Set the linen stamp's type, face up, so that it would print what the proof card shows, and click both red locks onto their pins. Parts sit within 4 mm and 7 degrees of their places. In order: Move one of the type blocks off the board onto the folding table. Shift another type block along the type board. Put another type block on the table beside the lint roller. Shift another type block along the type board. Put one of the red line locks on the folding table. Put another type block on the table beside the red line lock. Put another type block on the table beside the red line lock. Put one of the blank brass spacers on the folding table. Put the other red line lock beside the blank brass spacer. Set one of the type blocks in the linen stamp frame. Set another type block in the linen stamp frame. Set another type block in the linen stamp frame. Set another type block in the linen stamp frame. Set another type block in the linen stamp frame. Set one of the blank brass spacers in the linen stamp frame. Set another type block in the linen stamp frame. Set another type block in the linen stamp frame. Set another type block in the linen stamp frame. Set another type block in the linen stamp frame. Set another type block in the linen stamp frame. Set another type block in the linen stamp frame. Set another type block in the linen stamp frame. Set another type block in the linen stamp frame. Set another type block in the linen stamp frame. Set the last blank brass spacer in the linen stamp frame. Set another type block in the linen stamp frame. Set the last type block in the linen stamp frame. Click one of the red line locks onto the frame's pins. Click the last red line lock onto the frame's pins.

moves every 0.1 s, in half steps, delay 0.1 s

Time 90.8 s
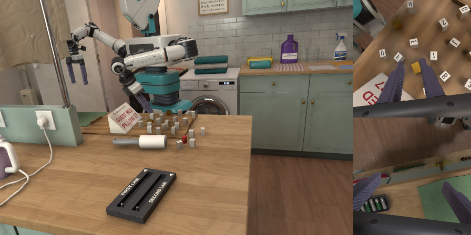C520 R345566631500600500579500438128e354487705 L460589536535587535556511418032e509520527

L500508498497480484500
L500504500498492492500
hold
hold
hold
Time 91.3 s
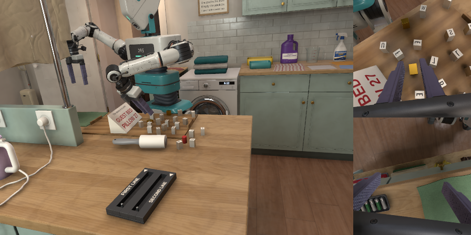C520 R345566631500600500579500438128e353487705 L460591536541582540570500429032e503522527

L500506498
L500516498500498500500
L500528500
L500536500
L500536500
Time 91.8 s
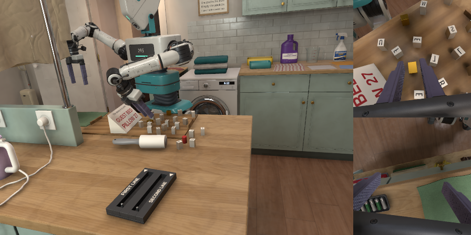C520 R345566631500600500579500438128e353487705 L460595536541582541571500429032e503524527

L498530500
L500520500
L500512500
hold
hold
